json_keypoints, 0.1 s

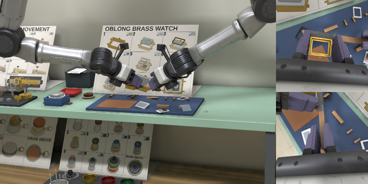R 250 -74 937, 40 72 -57, 88 -48 1, 11. L 281 19 936, 70 -41 -59, -50 -86 0, 45. Base. Camera -1285 -562 1331, 91 33 -25, 33 -94 -5
{"right": {"points": [202.4, -160.8, 1004.7, 236.7, -66.9, 936.5, 264.1, -81.9, 936.8]}, "left": {"points": [197.1, 67.6, 1006.9, 264.6, -9.2, 936.3, 297.3, 46.7, 936.4]}, "base": [0.0, 0.0, 0.000]}

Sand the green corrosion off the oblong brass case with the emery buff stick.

{"right": {"points": [215.6, -137.6, 1005.7, 254.2, -46.5, 937.0, 271.8, -56.1, 937.2]}, "left": {"points": [197.3, 67.4, 1006.9, 267.3, -5.3, 936.4, 295.0, 42.1, 936.4]}, "base": [-0.1, -0.1, 0.000]}
